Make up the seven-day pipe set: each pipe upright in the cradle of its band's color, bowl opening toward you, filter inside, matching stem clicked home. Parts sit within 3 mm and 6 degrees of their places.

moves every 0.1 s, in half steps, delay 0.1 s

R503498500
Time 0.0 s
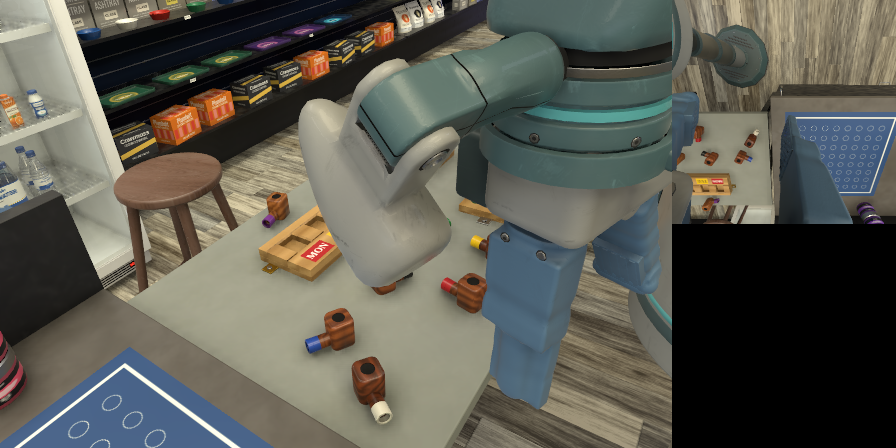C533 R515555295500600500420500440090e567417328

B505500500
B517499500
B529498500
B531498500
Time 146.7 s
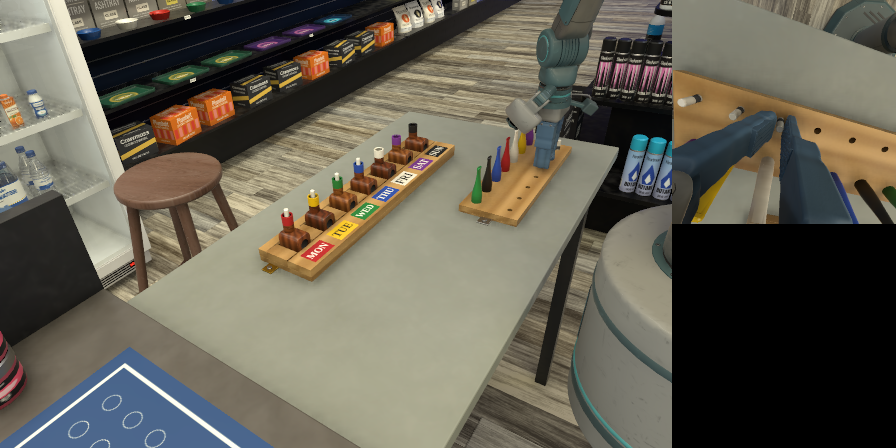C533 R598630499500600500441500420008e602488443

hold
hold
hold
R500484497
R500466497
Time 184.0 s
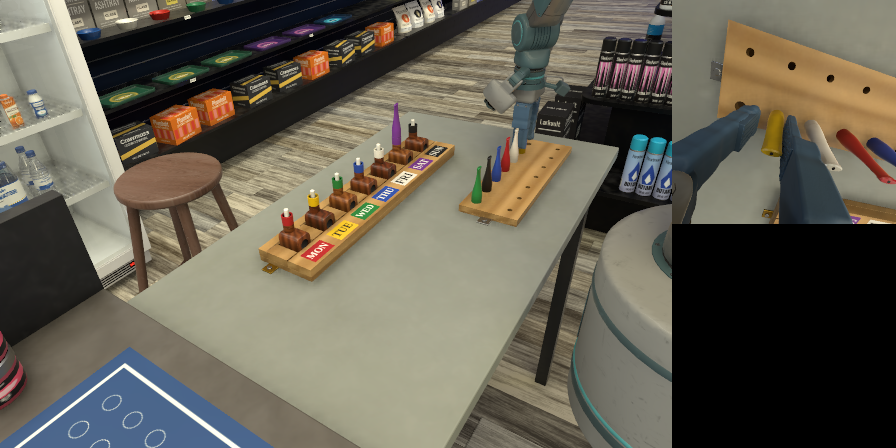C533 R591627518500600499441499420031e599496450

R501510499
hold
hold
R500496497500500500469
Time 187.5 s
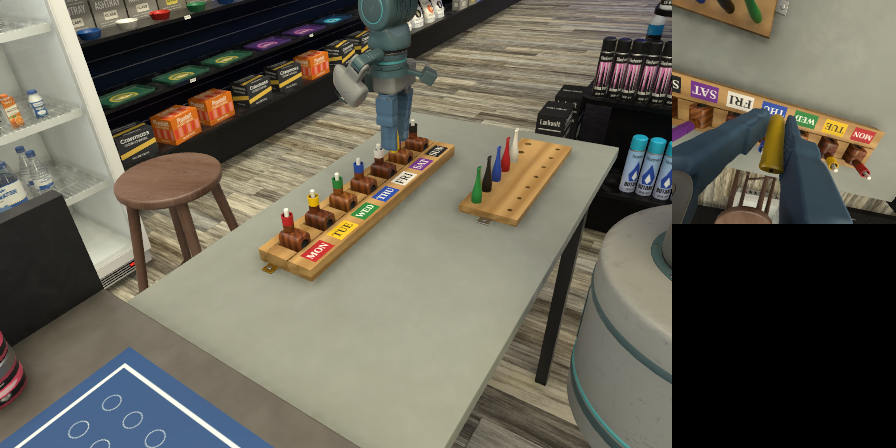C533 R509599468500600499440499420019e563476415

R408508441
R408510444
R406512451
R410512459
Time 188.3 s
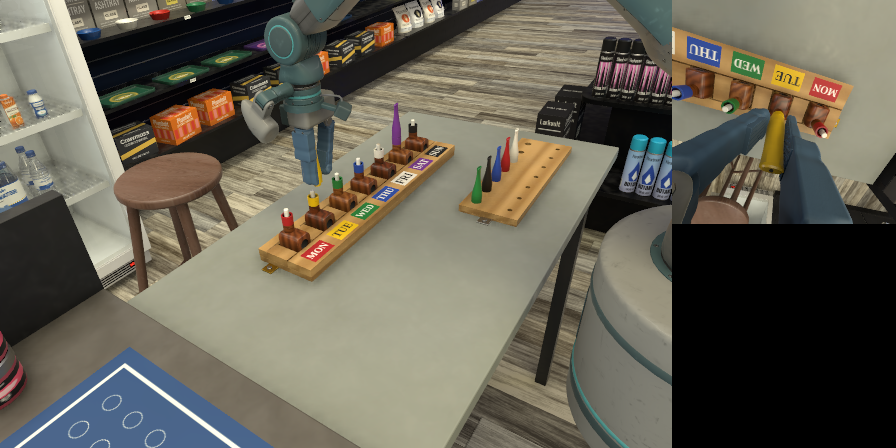C533 R473605452500600499440499420019e541488409

R493502504
hold
R503496500
hold
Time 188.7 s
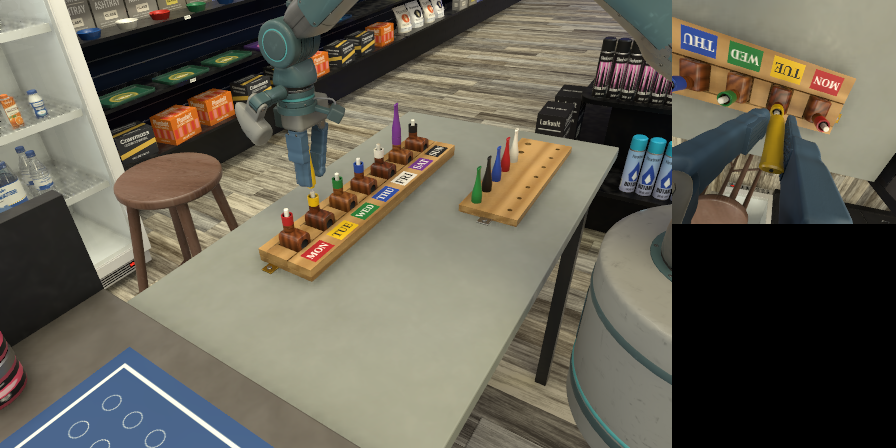C533 R471606453499600499441499420019e539491410

hold
hold
R504498501
R506498503
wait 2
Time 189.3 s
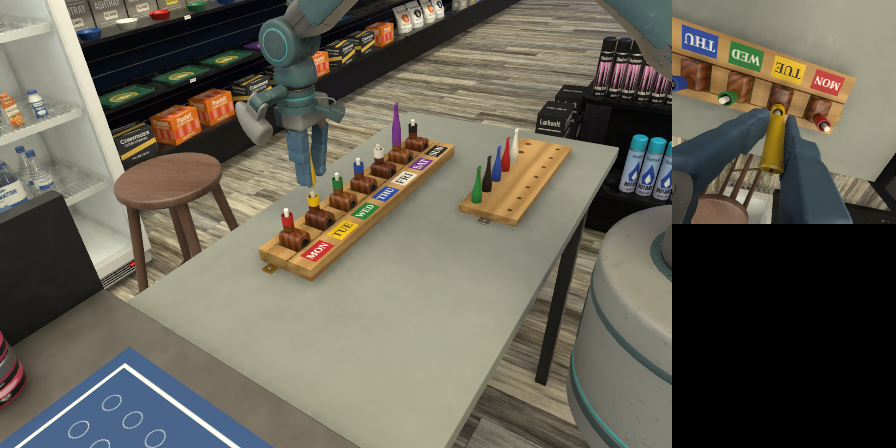C533 R471606454499600499441499420019e540491410

R504496498
hold
R504498498
R503504497
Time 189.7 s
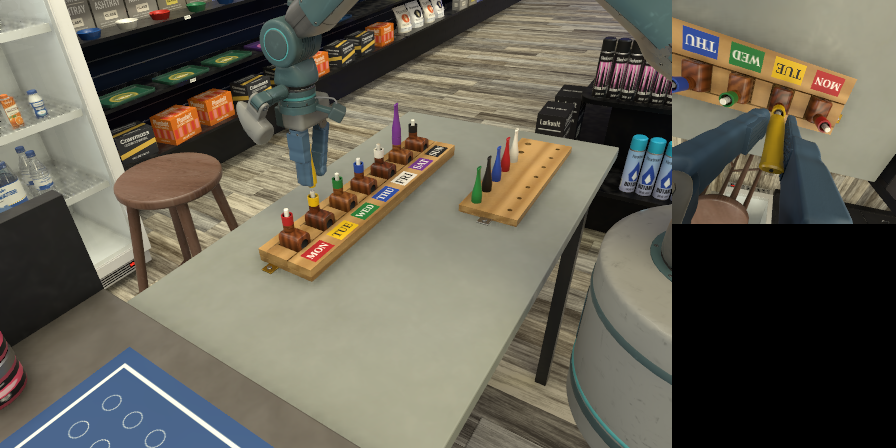C533 R471606454499600499441499420019e540491410

R503508497499500499500
R504512498
R503512500
R503512500
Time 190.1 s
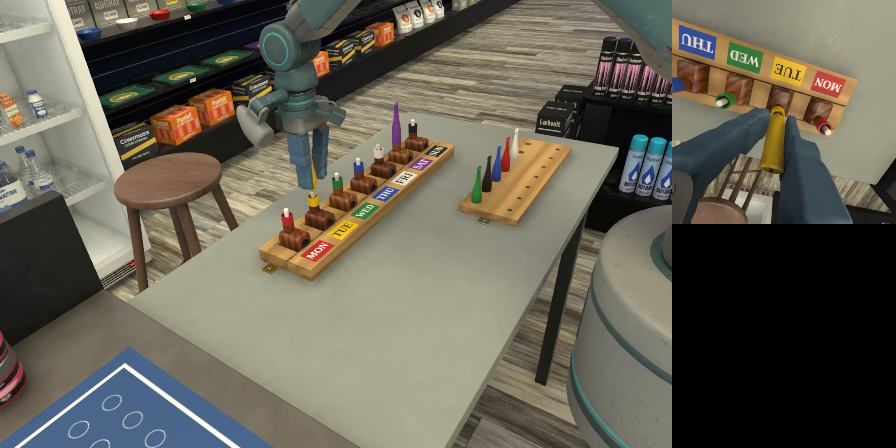C533 R471608453500600498441499420019e539492411

R504512498
R504516498
R503516500
R503516500
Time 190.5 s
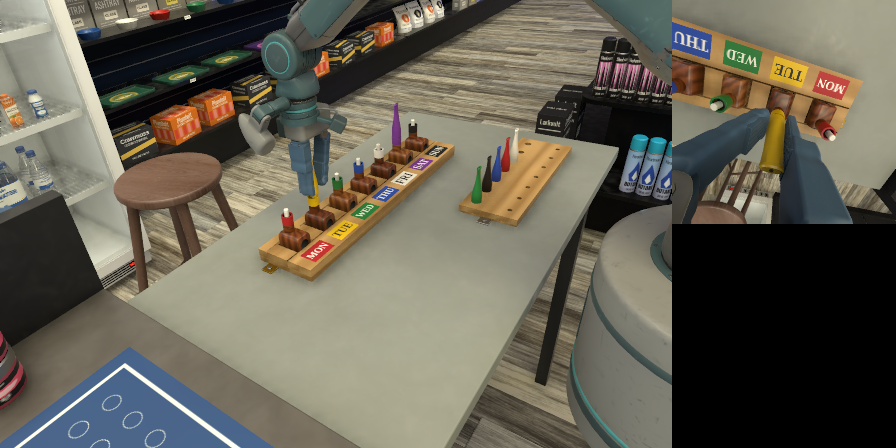C533 R471611453500600498441498420019e538494412

R503510500
hold
R504504498500500500500
R504494498
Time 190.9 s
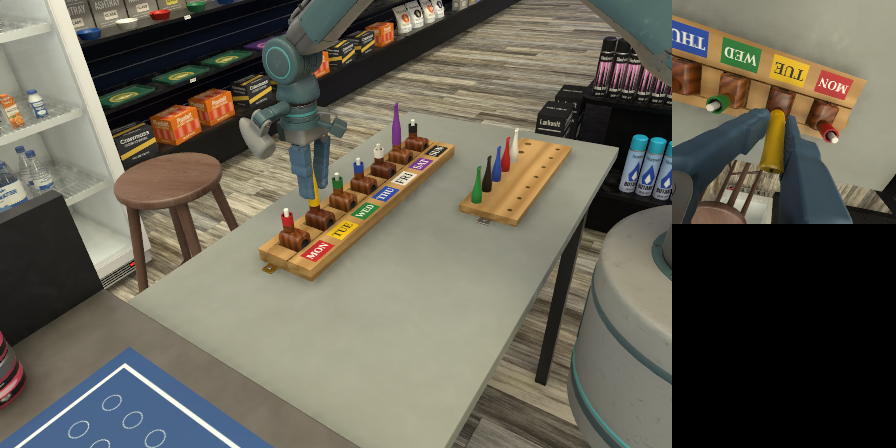C533 R471613453500600499441499420019e537495412

R504488498
R504486498
hold
hold
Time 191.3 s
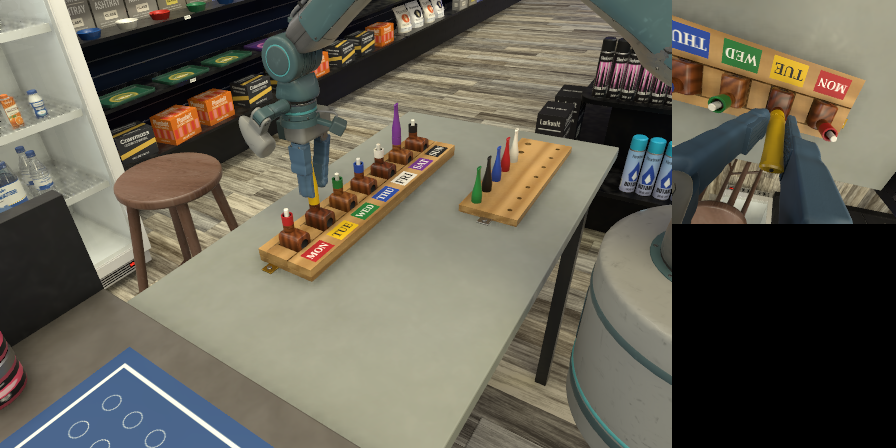C533 R471611453500600499441499420019e538493411

hold
R503502500
R503506500500500500511
R501506499
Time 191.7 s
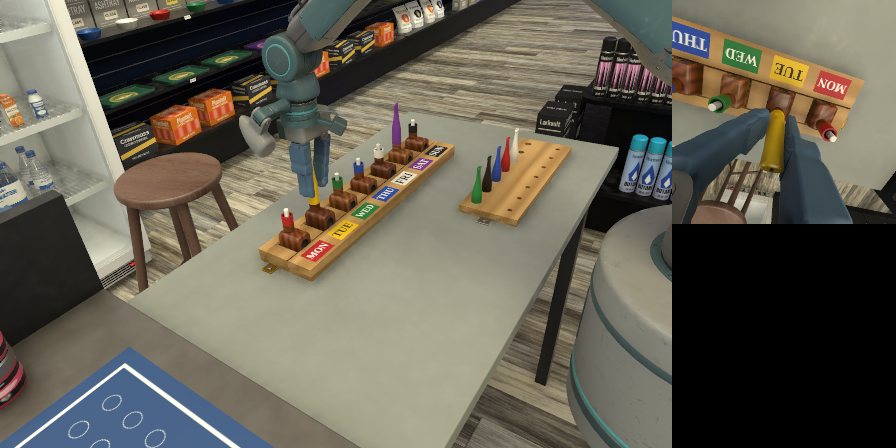C533 R471612453500600499441499420019e538494412

R501500496
hold
hold
hold
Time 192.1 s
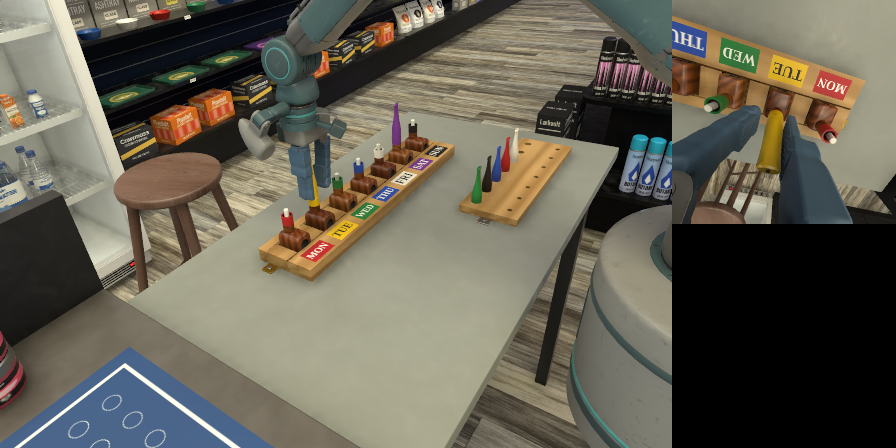C533 R471613453500600499441499420030e537494411

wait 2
R512492490
R526486481
R550476473
R574472474
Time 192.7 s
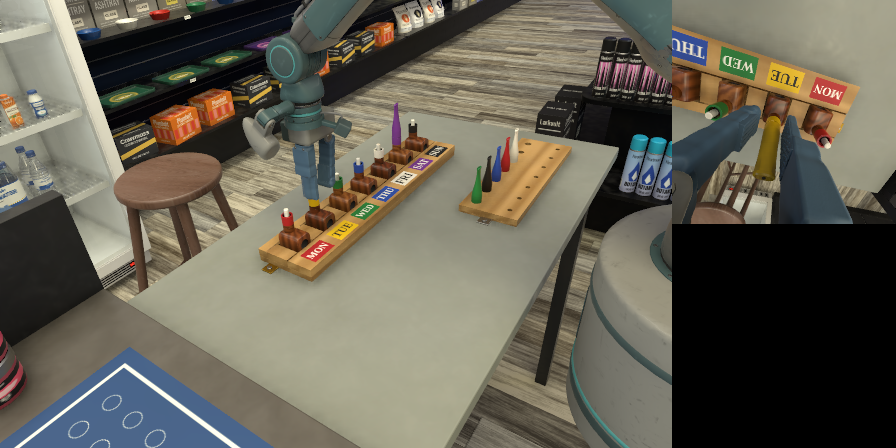C533 R474611450500600499441499420030e539491410

R589474501
R594480534
R595486554
R595486556
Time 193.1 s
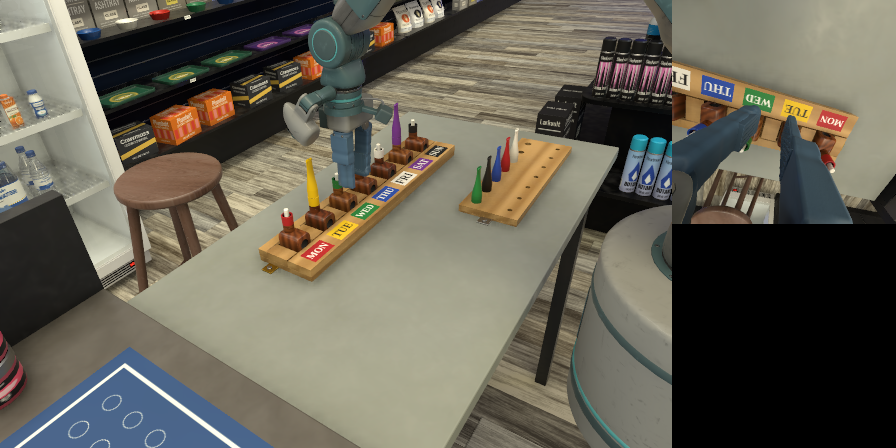C533 R493607453499600499441498420030e550481409

R595486556501500499500
R595486556
R595486556
R595486556
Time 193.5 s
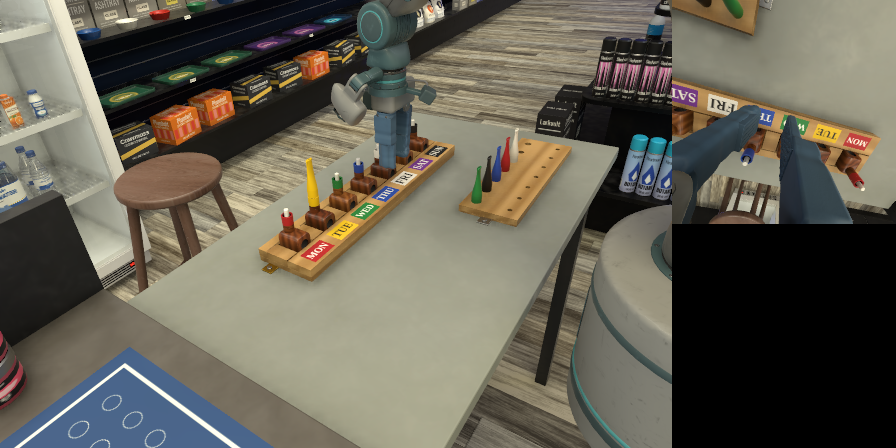C533 R513604465499600499441499420030e561476414

R595486556
R595488554
R594488555
R592486556
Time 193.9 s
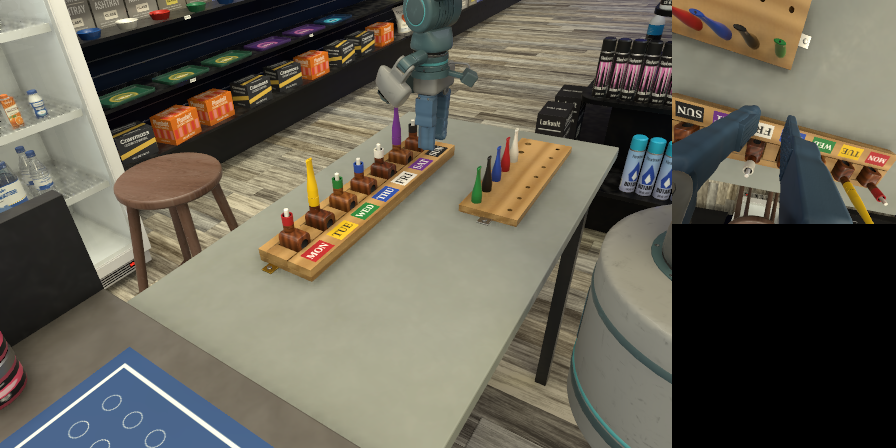C533 R533602477499600499441498420030e571474418

R594484555
R594486555
R594486555
R594488555
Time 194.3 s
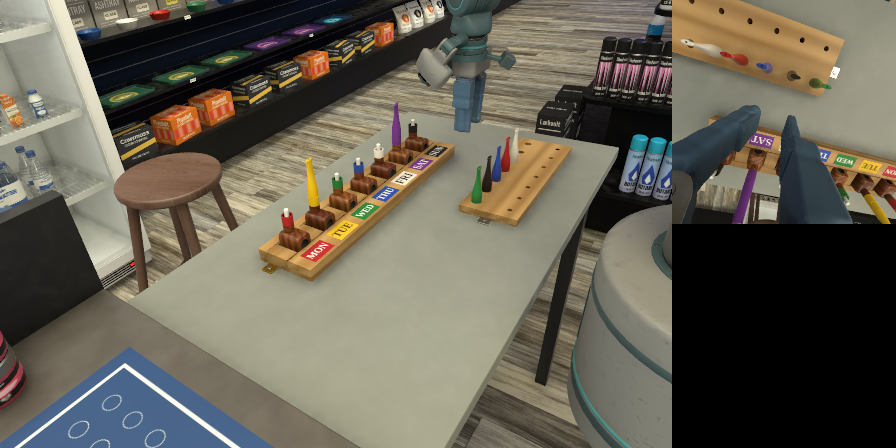C533 R553599489499600499441498420031e581473423

R592488554
R592492554
R588510552504500498500
R581534546
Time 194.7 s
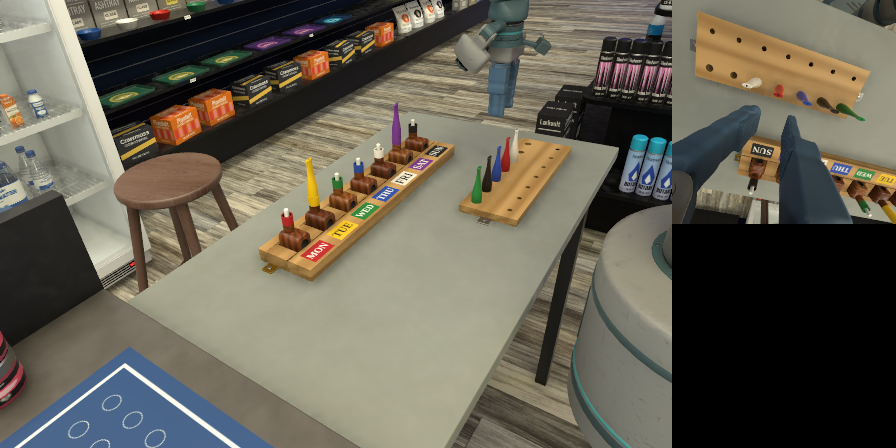C533 R573598501499600499441499420031e590475428

R558562532
R533582517
R511580505
R503564500
